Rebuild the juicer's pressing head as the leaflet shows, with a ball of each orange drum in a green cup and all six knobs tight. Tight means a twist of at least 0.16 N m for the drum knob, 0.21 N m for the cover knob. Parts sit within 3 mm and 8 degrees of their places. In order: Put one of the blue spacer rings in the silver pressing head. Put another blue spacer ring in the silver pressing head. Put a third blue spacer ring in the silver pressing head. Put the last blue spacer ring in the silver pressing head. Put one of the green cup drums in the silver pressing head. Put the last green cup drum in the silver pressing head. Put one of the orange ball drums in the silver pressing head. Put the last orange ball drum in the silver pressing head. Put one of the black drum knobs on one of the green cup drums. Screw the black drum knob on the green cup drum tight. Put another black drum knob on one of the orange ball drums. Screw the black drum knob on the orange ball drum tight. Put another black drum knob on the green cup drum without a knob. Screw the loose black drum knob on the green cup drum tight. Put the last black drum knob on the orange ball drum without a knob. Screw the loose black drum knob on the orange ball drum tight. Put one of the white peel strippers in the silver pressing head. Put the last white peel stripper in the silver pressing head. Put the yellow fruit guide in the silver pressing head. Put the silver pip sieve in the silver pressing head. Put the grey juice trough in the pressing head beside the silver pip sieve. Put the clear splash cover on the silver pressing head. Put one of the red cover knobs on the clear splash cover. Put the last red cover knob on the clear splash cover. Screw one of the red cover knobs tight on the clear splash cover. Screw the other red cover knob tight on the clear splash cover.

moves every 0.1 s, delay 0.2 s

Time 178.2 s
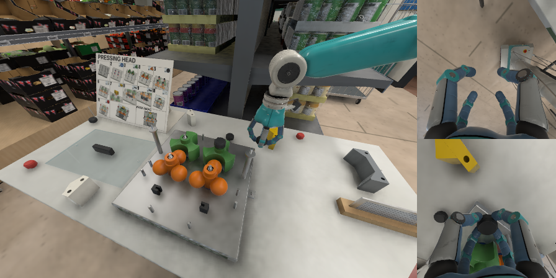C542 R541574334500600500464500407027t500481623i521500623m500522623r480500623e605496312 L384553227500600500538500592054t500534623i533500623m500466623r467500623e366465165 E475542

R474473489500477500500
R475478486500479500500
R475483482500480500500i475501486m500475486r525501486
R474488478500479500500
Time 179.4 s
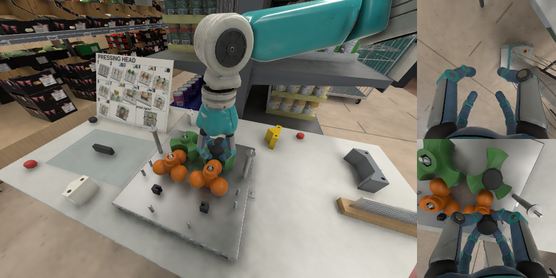C542 R503561307500600500566500425027t500481623i521500622m500522622r480500623e573497322 L384553227500600500538500592054t500534623i533500623m500466623r467500623e366465165 E475542

R500501499
hold
hold
R499501500i476501487m501476487r525501486
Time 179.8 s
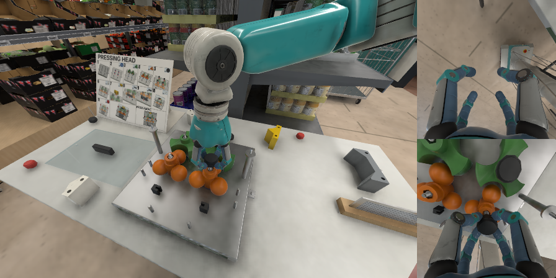C542 R501564305500600500572500431027t500481623i521500622m500522622r480500623e570498322 L384553227500600500538500592054t500534623i533500623m500466623r467500623e366465165 E475542

R498504501t500516492i477501488m501477488r524501487
R499506500t500515492i478501488r523501488
R500506500i478501489m501478489r522501489
R500506499
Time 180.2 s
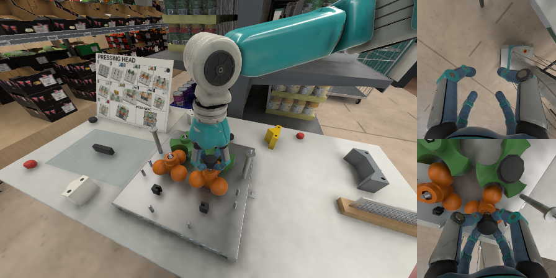C542 R500566305500600500572500431027t500481623i521500622m500522622r480500623e569499321 L384553227500600500538500592054t500534623i533500623m500466623r467500623e366465165 E475542

R500504499t500514493i479501489r522501489
Ri479501489m501479489r522501489
R500499499i479501490r521501489
Ri479501490r521501489
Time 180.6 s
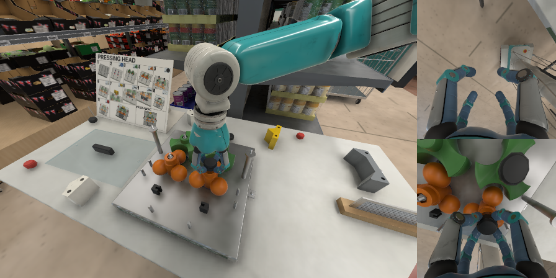C542 R500569305500600500572500431028t500481623i521500622m500522622r480500623e569500321 L384553227500600500538500592054t500534623i533500623m500466623r467500623e366465165 E475542

hold
R500499499500501500500
R500499499500505500500i480501490m501480490r521501489
R500499499500512500500t500513494i480501491r520501490
R500499500500529500500i480501491r520501490
R500499499500546500500i481501491m501480491r520501490
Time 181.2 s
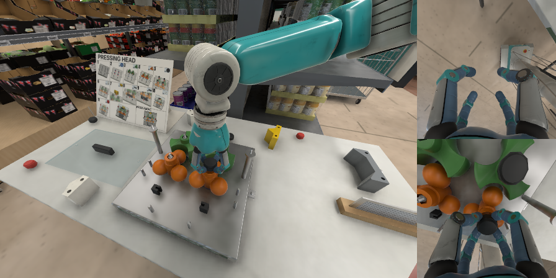C542 R500569305500600500570500429028t500481623i521500623m500522622r480500623e569501321 L384553227500600500538500592054t500534623i533500623m500466623r467500623e366465165 E475542

R500499499500554500500i481501490r520501490
R499499499500556500500i481501490r520501490
R499499499500556500500i481501491m501480491r520501491
R498499499500557500500i481501491m501481491r519501491
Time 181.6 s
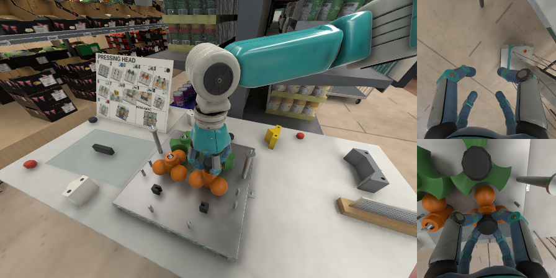C542 R500569305500600500519500402028t500481623i521500623m500522623r480500623e571506318 L384553227500600500538500592054t500534623i533500623m500466623r467500623e366465165 E475542

R498499499500556500500i481501491m501481491r519501491e502522485
R498499499500556500500i481501491m501481491r519501491
R497498499500556500500i481501491m501481491r519501491
R497498499500556500500i481501491m501481491r519501491
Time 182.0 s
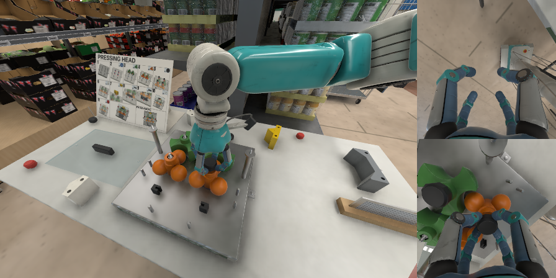C542 R501569305500600500441500419028t500481623i521500623m500522622r480500623e572514313 L384553227500600500538500592054t500534623i533500623m500466623r467500623e366465165 E475542

R496498499500556500500
R496498500500556501500
R496498500500556501500
R496498500500557501500e496512488
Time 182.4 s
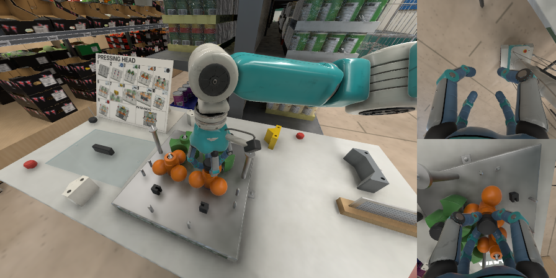C542 R501569305501600500401501489028t500480623i521500623m500521622r480500623e572522306 L384553227500600500538500592054t500534623i533500623m500466623r467500623e366465165 E475542

R496498500500556500500e497503497
R496498501500556500500e498499502
R496498501500556501500e499499501
R496498501500556501500e499501498
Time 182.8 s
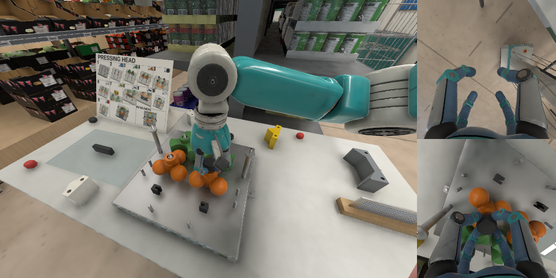C542 R501569305501600500424501565028t500480623i521500623m500521622r480500623e572527301 L384553227500600500538500592054t500534623i533500623m500466623r467500623e366465165 E475542

R496498501500556501500e498503497
R496498501500556500500e498502499
R497498501500556500500e499499502
R497498501500553500500e499499500
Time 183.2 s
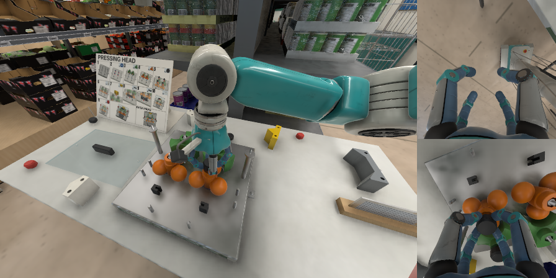C542 R501569305500600500496500600028t500480623i520500622m500521622r479500623e572528301 L384553227500600500538500592054t500534623i533500623m500466623r467500623e366465166 E475542

R497498501501534500500
hold
R498498501500502501500m501481491r521500489
hold
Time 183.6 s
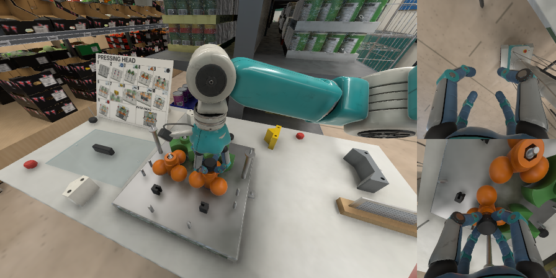C542 R501570305501600500561500579028t500481623i520500622m500522622r479500623e571528300 L384553227500600500538500592054t500534623i533500623m500466623r467500623e366465165 E475542

hold
Rt500510495i486500494m501485494r516500493
R497497502501497501500t500504498i495500498m500495498r506500498
R498497501501478501500t500499500i501500500m500501500r499500500
R498498501501457501500t500498500i502500500m500502500r498500500e502482519
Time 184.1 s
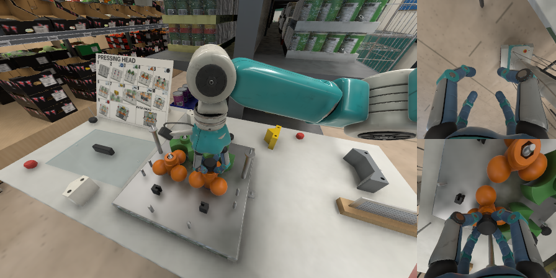C542 R501570305500600499563500578028t500481623i521500622m500522623r479500623e571528300 L384553227500600500538500592054t500534623i533500623m500466623r467500623e366465165 E475542

R498498501500446500500t500497500i503500500m500503500r498500500
R500498501500444500500t500496500i505500500m500503499r497500499
R501498501500444501500t500493500i506500500m500506500r495500499
R501498501500444501500m500504500
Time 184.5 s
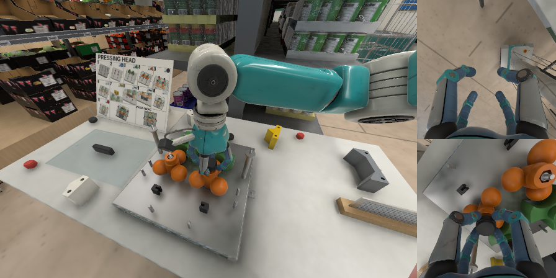C542 R500569305500600500517500598034t500478623i522500623m500525623r475500624e572523306 L384553227500600500538500592054t500534623i533500623m500466623r467500623e366465165 E475542

R501499501500444500500m500501501r498500500
R500499500500445500500
R500498499500445500500r501500500
R501498499500445501500
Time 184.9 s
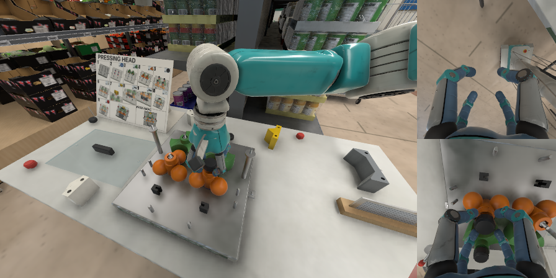C542 R500569305500600500440500580044t500472623i528500623m500529623r470500623e572514312 L384553227500600500538500592054t500534623i533500623m500466623r467500623e366465165 E475542

R501498500500445501500
R501499500500445500500e495479512
R501498500500445500500
R501498500500446500500
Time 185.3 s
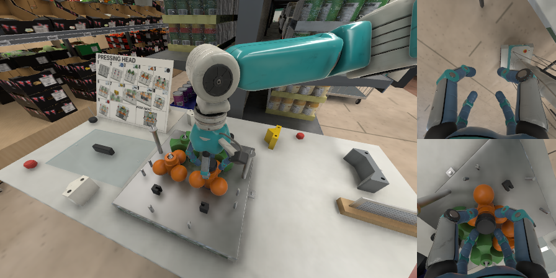C542 R500569305499600500401499511044t500471623i528500623m500528623r471500623e571507317 L384553227500600500538500592054t500534623i533500623m500466623r467500623e366465165 E475542

R501498499500445501500
R501498499500445501500
R500498499500445500500
R500499500500445500500
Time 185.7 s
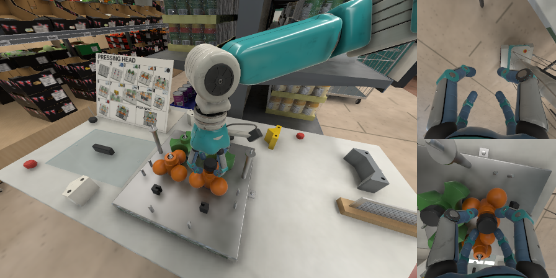C542 R500569305500600500423500436044t500471623i528500623m500528623r471500623e569499321 L384553227500600500538500592054t500534623i533500623m500466623r467500623e366465165 E475542

R500499500500446500500
R501498500500446501500
R501498499500445501500
R501498500500448500500t500504500i497500501m500495500r505500500
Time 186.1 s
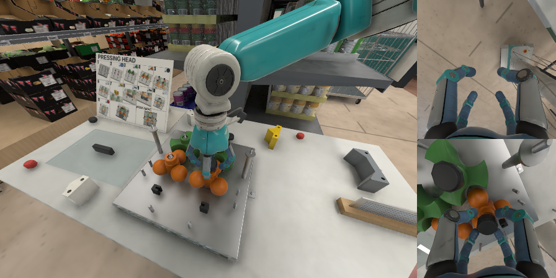C542 R500569305500600500494500400044t500471623i528500623m500528623r471500623e566493324 L384553227500600500538500592054t500534623i533500623m500466623r467500623e366465165 E475542

R500498499500468500500t500511500i490500501m500494500r511500500
R500498499500493500500m500494500r506500500
R501498499500522500500t500505500i494500500m500494500r506500500
R500499500500544500500t500502499i495500498m500496498r505500498
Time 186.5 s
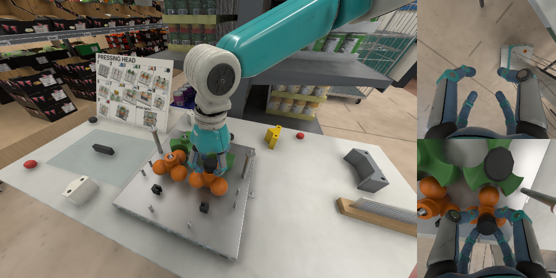C542 R500569305500600500557500418036t500475623i526500624m500525624r475500624e564488325 L384553227500600500538500592054t500534623i533500623m500466623r467500623e366465165 E475542

R500499499500554500500t500507497i489500495m500489495r512500495
R500499499500556500500t500512494i482500491m500483492r518500491
R500498499500556500500t500513493i480500490m500481491r519500490
R499498499500556499500t500511495i484500492m500485493r516500493
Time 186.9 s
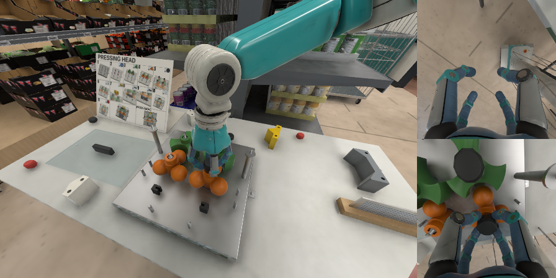C542 R500569305500600500509500400030t500479623i522500624m500523623r479500623e566492324 L384553227500600500538500592054t500534623i533500623m500466623r467500623e366465165 E475542

R499498499500556499500t500509496i486500493m500487494r514500494e503512495
R499497499500556500500
R498497499500557500500t500510495i484500492m500485493r515500493
R498497499500557500500t500512494i482500491m500483492r517500492
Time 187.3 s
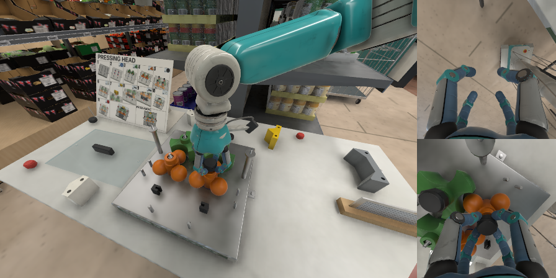C542 R501569305500600500433500426028t500480623i521500623m500522623r480500623e568498322 L384553227500600500538500592054t500534623i533500623m500466623r467500623e366465165 E475542

R498497500500556500500i481500491r518500491
R498497500500556500500
R497497500500556500500r518500492
R497497500500556500500
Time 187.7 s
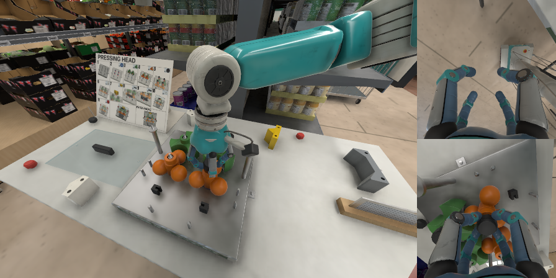C542 R501570305500600500400500500028t500480623i521500623m500521623r480500623e571505318 L384553227500600500538500592054t500534623i533500623m500466623r467500623e366465165 E475542

R497497500501556500500
R497497500501557500500
R497497501500556500500
R497497501500556501500e500517487
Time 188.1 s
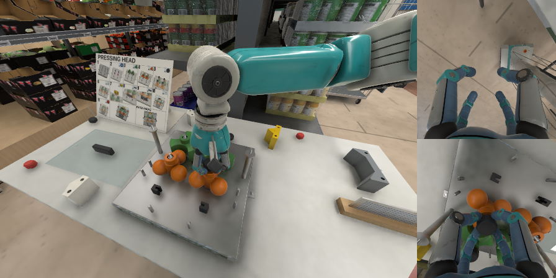C542 R501570305500600500432500573028t500480623i521500623m500521622r479500623e572514313 L384553227500600500538500592054t500534623i533500623m500466623r467500623e366465165 E475542

R497497501500557500500
R497496501500556500500
R497496501501556500500
R497496501501552501500
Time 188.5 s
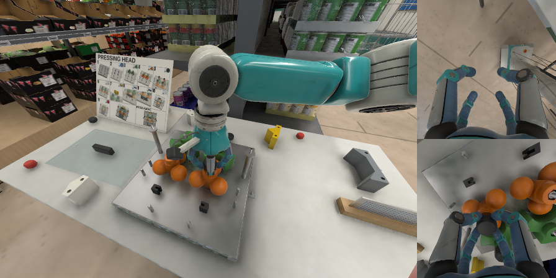C542 R501570305500600499509501600028t500480623i520500623m500521622r479500623e572521307 L384553227500600500538500592054t500534623i533500623m500466623r467500623e366465165 E475542

R497496501501534501500t500513494i483499492r519499491
hold
hold
hold
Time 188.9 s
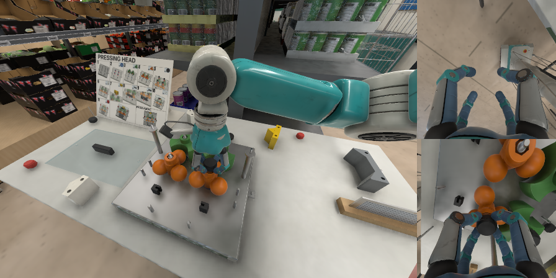C542 R501570305500600500571500571028t500480623i520500623m500522623r479500623e571529299 L384552227500600500538500592054t500534623i533500623m500466623r467500623e366465165 E475542

R497496501500500501500t500506497i491499496m500491497r510499496
R497496501500497501500t500499500i499500500m500499500r501500500
R498496501501477501500t500498500i501500500m500501500r499500500
R498497501501455501500t500497500i503500500m500502500r498500500e503481520
R499498500500445501500t500497500i504500500m500503500r497500500
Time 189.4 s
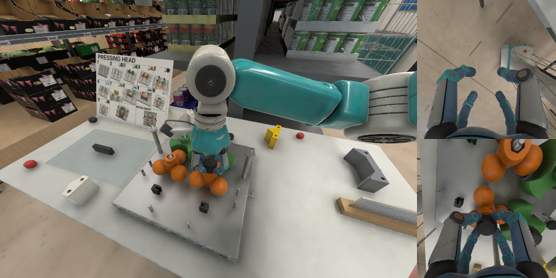C542 R501570305500600499571500570030t500479623i521500623m500522623r478500624e571529299 L384552227500600500538500592054t500534623i533500623m500466623r467500623e366465165 E475542

R500498500500443500500t500494500i507500500m500506499r495500499
R500498500500442500500m500505500
R500498500500442500500m500502500
R501499499500443501500r499500500
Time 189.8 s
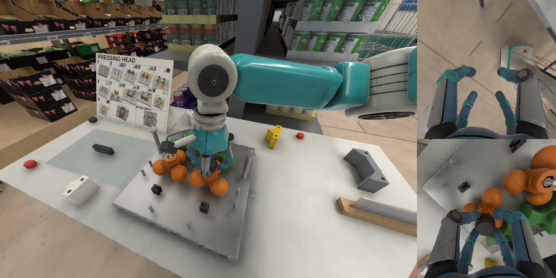C542 R500569305500600500508500600038t500475623i525500623m500526623r473500624e572521307 L384553227500600500538500592054t500534623i533500623m500466623r467500623e366465165 E475542

R501499499500444501500t500499500
R501499500500444500500
R501498500500443500500e496478514
R501498499500444500500
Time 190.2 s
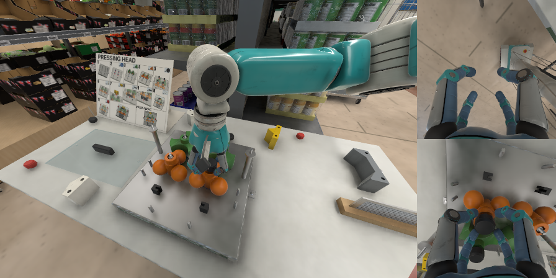C542 R500569305499600500431500572043t500472623i528500623m500528623r471500623e572513313 L384553227500600500538500592054t500534623i533500623m500466623r467500623e366465165 E475542

R501498499500444500500
R501499500500444500500
R501498500500444501500
R500498499500444501500
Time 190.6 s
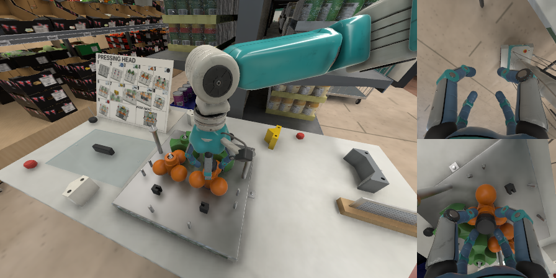C542 R500569305500600500400500497044t500471623i529500623m500528623r471500623e570505319 L384553227500600500538500592054t500534623i533500623m500466623r467500623e366465165 E475542

R500498499500443500500
R500498500500443500500
R501498500500444500500
R501499500500444500500
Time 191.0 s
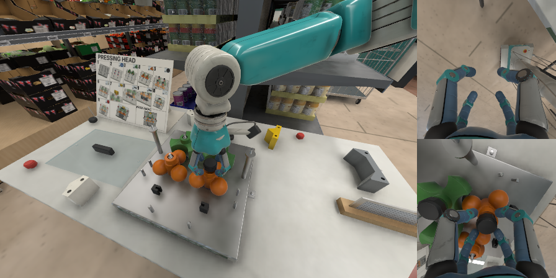C542 R500569305500600500435500424044t500471623i529500623m500528623r471500623e568498322 L384553227500600500538500592054t500534623i533500623m500466623r467500623e366465165 E475542

R501499499500444501500
R500498499500444501500
R501498500500447500500t500504500i496500500m500496500r505500500
R501498500500467500500t500511500i489500500m500490500r512500500
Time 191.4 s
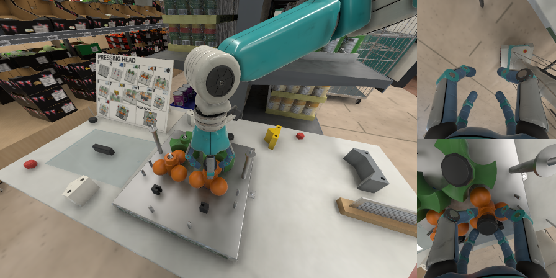C542 R500570305500600500512500401044t500471623i529500623m500528623r471500623e566492324 L384553227500600500538500592054t500534623i533500623m500466623r467500623e366465165 E475542

R500498499500493500500t500503499i494500498m500495498r506500498
R500498499500522500500t500502500i497500500m500498500r503500500
R500498500500544500500t500503499i496500499m500496499r506500498
R500498500500554500500t500508498i489500497m500489497r512500496
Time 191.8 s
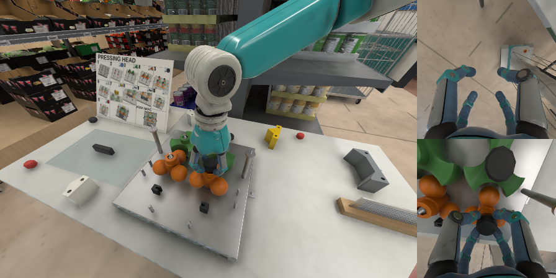C542 R500569305500600500556500417033t500477623i523500623m500524623r476500624e564488325 L384553227500600500538500592054t500534623i533500623m500466623r467500623e366465165 E475542

R500498499500556500500t500510496i485500494m500485494r516500494e505512496
R499498499500556499500m500485494
R499498499500557499500
R499498499500557500500t500509496i485500493m500484493r515500493
